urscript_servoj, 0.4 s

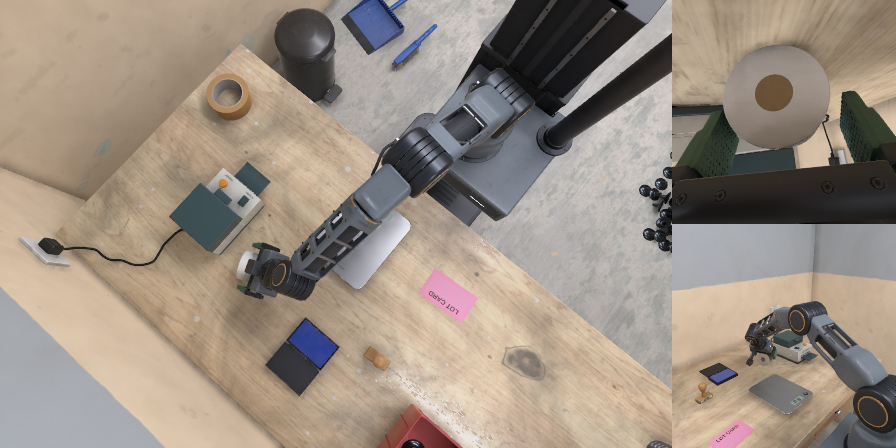R joints 9 55 67 134 -46 -91, 680 -193 937, 24 -56 -79, 93 38 1, 94. Torso joints 520. Camera 605 3 1967, -13 -11 -99, -65 76 0
servoj([0.1512, 0.9590, 1.1713, 2.3406, -0.8058, -1.5915])
rq_move(0)
set_torso([0.520])

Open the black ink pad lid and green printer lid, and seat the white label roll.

servoj([0.1968, 0.7177, 1.4481, 2.1496, -0.5665, -1.3069])
rq_move(43)
